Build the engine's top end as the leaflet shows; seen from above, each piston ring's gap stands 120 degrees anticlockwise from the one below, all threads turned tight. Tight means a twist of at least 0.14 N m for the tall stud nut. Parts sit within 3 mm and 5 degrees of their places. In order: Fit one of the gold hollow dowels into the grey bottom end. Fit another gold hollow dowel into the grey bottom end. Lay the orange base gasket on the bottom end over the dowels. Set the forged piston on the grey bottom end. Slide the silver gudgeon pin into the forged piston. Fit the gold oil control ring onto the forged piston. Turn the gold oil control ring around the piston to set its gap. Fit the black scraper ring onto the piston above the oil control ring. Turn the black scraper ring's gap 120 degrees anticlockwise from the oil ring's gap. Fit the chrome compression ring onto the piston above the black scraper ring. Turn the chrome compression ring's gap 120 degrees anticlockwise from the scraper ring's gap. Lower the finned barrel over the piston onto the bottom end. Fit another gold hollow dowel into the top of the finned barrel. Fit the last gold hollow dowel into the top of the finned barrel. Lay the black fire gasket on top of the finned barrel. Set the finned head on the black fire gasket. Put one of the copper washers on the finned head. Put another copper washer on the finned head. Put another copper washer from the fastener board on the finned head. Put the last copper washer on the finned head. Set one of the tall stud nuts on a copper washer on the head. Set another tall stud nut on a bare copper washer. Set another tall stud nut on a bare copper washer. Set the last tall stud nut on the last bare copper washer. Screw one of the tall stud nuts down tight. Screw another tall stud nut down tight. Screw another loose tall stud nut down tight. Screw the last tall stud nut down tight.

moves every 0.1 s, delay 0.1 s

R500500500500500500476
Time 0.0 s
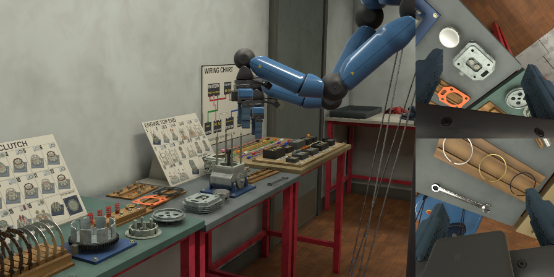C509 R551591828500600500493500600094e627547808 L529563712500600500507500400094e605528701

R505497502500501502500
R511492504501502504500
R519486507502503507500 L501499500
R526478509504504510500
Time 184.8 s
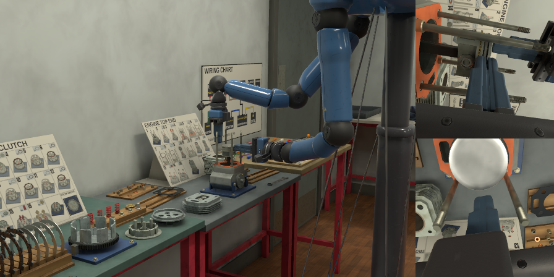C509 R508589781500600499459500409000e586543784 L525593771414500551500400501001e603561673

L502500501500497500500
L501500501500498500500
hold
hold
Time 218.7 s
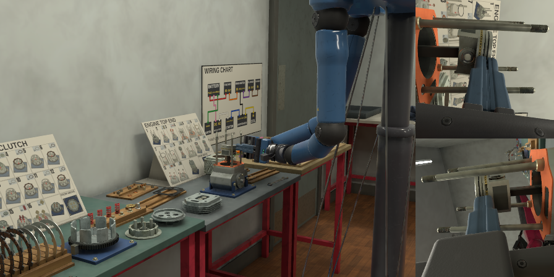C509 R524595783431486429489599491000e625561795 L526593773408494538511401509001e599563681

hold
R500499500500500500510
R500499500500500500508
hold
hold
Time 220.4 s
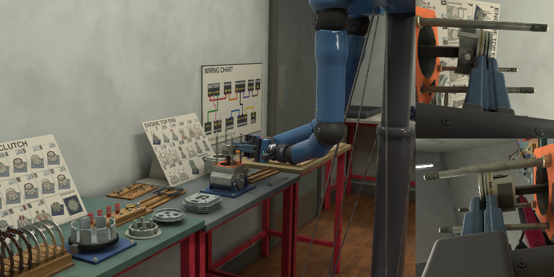C509 R524593781429486431489599491006e628561793 L526593773407494535510401509001e598563682

hold
hold
hold
R500500500499502500500
R500501499499504500500
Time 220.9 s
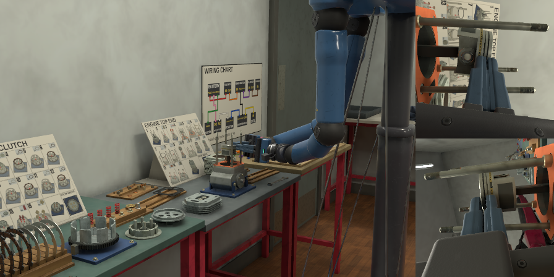C509 R524593781429486431489599491006e629561793 L526593773407494535510401509001e598563682

R500501498499505500500
R500501498500504499500
hold
hold
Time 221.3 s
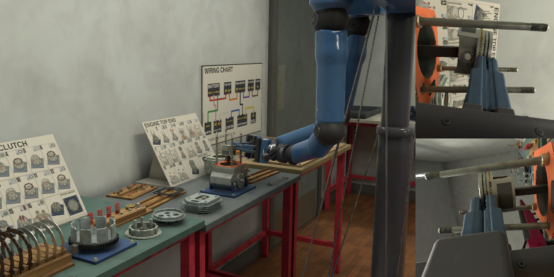C509 R524593781424486436489599491006e632562791 L526593773407494535510401509001e598563682

R500500498500500500500
hold
hold
R500501498
R500501498500500500494
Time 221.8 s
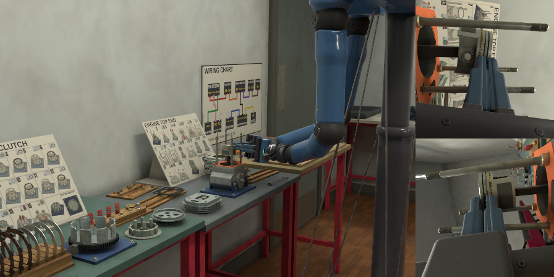C509 R524593781424486436489599491006e632562791 L526593773407494535510401509001e598563682

hold
R500501498500499500500
hold
hold
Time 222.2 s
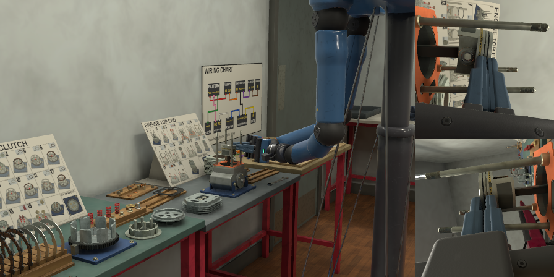C509 R524593781424486436489599491001e632562791 L526593773407494535510401509001e598563682

hold
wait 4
R499500499 L501500500
R499500500501498501500 L501500499499501500500
R499500501501497501500
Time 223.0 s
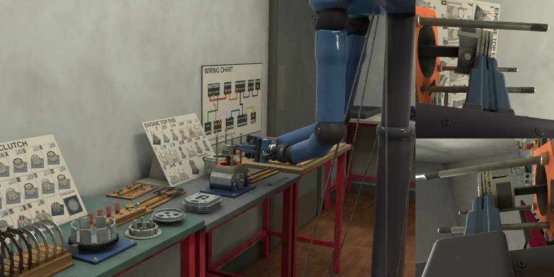C509 R524593781425486436489599490001e632562791 L526593773407494535510401509001e598563682

R499500501500497500500 L501500498500501500500
R500500501500498500500 L501500498500502500500
R500500502501498501500 L501501498
hold
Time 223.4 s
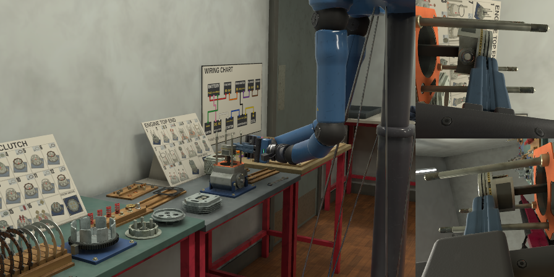C509 R524593782427485433489599490001e630562792 L526593773407494538510401509001e598563681

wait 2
R499501501
R499501501501500499500
R499502501
R499502500
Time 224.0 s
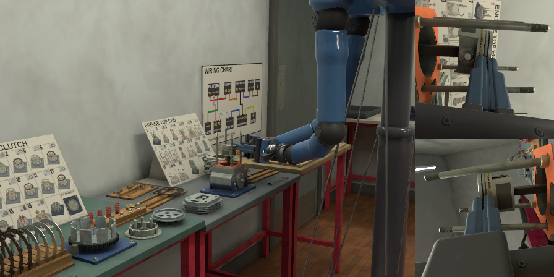C509 R524594782428486432490599490001e629561793 L526593773408494538510401509001e599563681

R499502500501501499500 L500501498
hold
hold
R499503501501500500500
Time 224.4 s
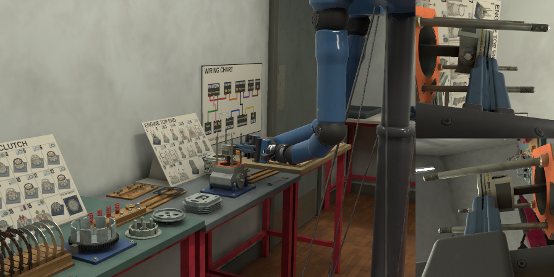C509 R524594782428486432490599491001e629562792 L526593773408494538510401509001e599563681

L500501498500500500510
R499503500501501500500 L500501498500500500507
hold
L500501499
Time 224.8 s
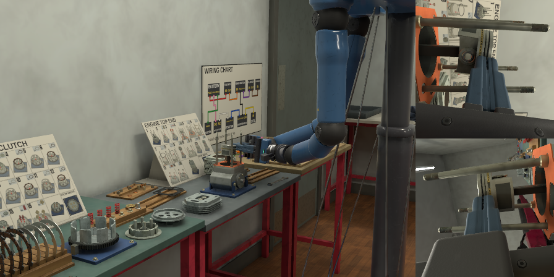C509 R524594782428486432489599491001e629561793 L526593773408494538510401509001e599563681

hold
L499500501500499500500
L498500502500498500500
L498500502
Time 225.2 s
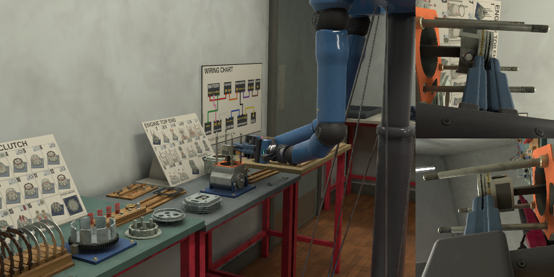C509 R524594782428486432489599491001e629562792 L526593773408494538510401509005e598563681

hold
hold
L499500500500500500495
hold
hold
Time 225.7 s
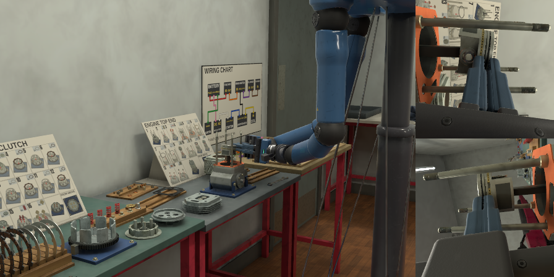C509 R524594782428486432489599491001e629561792 L526593773407494536510401509005e598563682

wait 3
L499500500500500500510
L499500500500500500507
hold
hold
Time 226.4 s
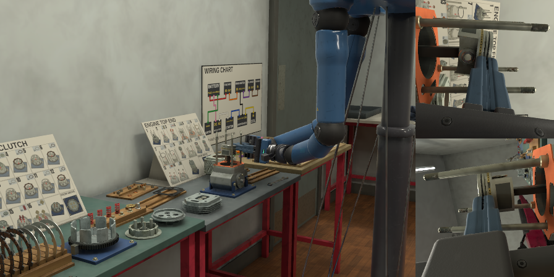C509 R524594782428486432489599491001e629561793 L526593773407493536511401509001e598563682

L498501501
hold
L499500501
hold
R499503500
hold
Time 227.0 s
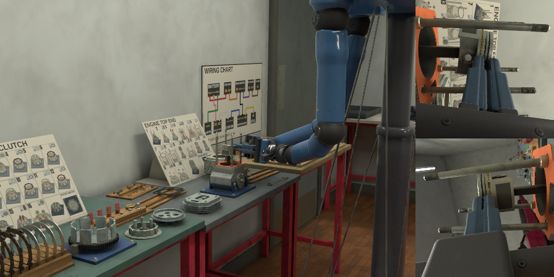C509 R524594782428486432489599491001e629561793 L526593773407493536511401509005e598563682

hold
L499500500500500498500
L499500501499500497500
L499500501499500497500
L499500501499500497500
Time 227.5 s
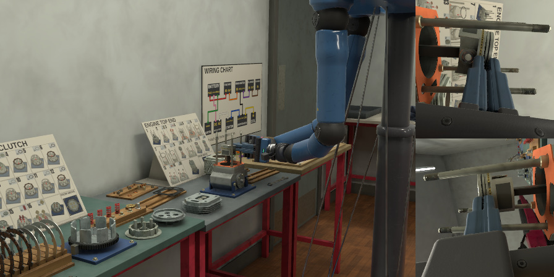C509 R524594782428486432489599491001e629561793 L526593773407496536508401510005e598563682

hold
R499503500
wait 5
L497501500
hold
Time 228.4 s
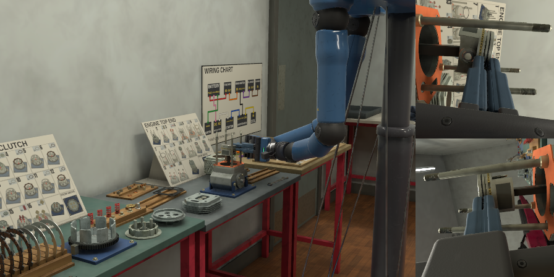C509 R524594782428486432489599491001e629561793 L526593774407498536506401511005e598563681

hold
L497501500500497500500
L497501500500495500500
L498501501500495500500
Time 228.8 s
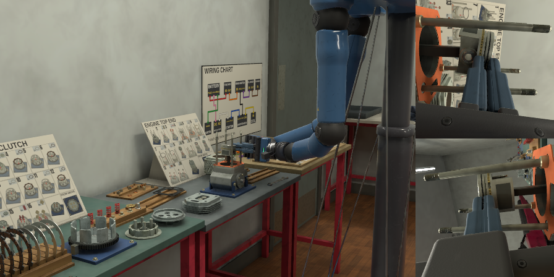C509 R524594782428486432489599491001e629561793 L526593773406498534506401511005e598563682

L498501502500495500500
hold
hold
L498501501500500500500
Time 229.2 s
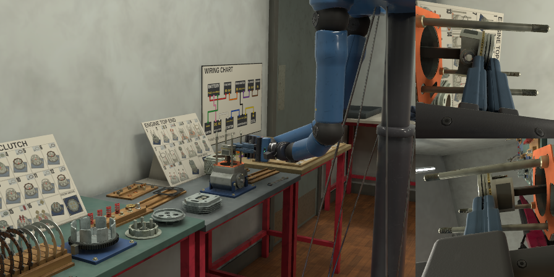C509 R524594782428486432489599491001e629561793 L526593773404497528506401511006e597563685

L498501501500500500494
hold
hold
hold
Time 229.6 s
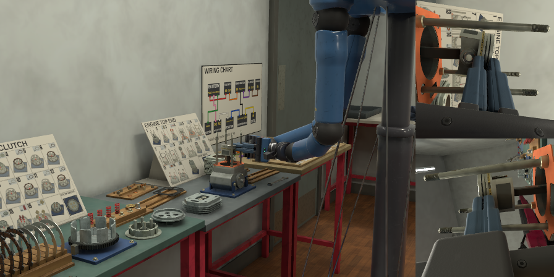C509 R524594782428486432489599491001e629561793 L526593773404497528506401511006e597563686

hold
hold
hold
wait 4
R499502500 L498502500500502500500
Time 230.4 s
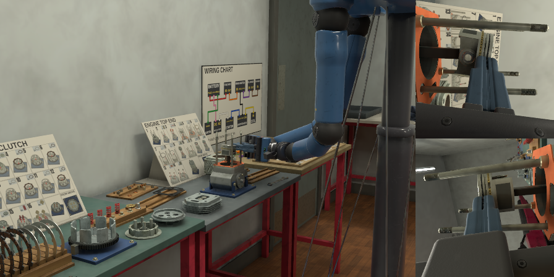C509 R524594782428486432489599491001e629561793 L526593773404497528507401511001e597563686

L499502499
R500502501 L499502498499502500500
R500502501501499500500
R499501501 L499503498499500500500
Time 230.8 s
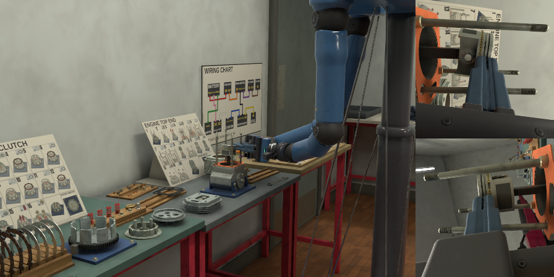C509 R524594782428486432489599491001e629562792 L526593773405496531508401511001e598563684

R499501502
R499501502501499500500 L499504498499500500500
L499504498498500500500
R499501502 L499505498
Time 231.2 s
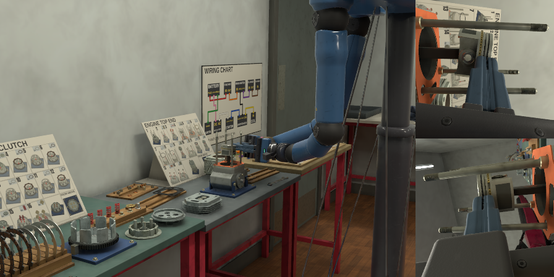C509 R524594782429486431490599491001e628561793 L526593773405495531509401511001e598563684

R499501502500500500500
hold
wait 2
R499501502501500500510 L499506498
R499501502501500500507
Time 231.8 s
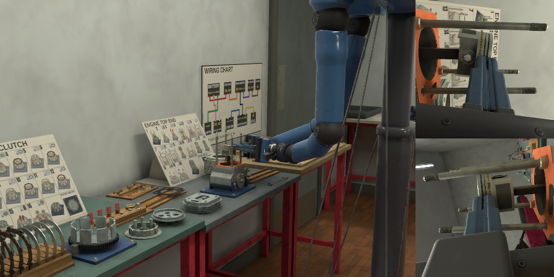C509 R524594782429486430490599491001e627561793 L526593773405494531510401512001e598563684

hold
R499501501501501500500
R499500499501501499500
R499500497501501498500
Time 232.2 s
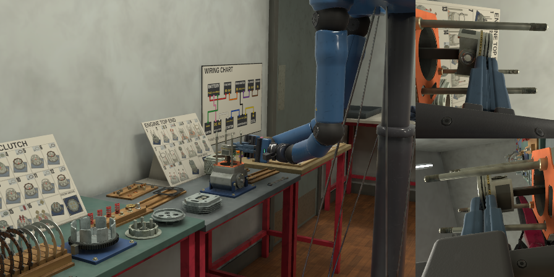C509 R524594782429487431490599492005e627561793 L526593773405494531510401512001e598563684

R498499497501501498500
hold
hold
hold
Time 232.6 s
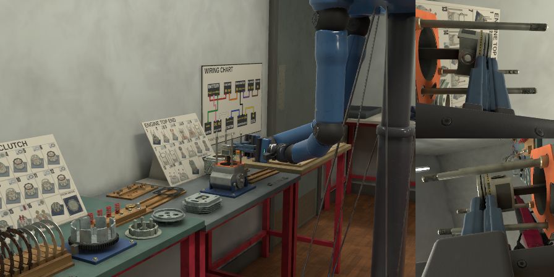C509 R524594782428489431492599493005e629562792 L526593773405494531510401511001e598563685

hold
hold
hold
R498501499
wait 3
R498501499500501500494
hold
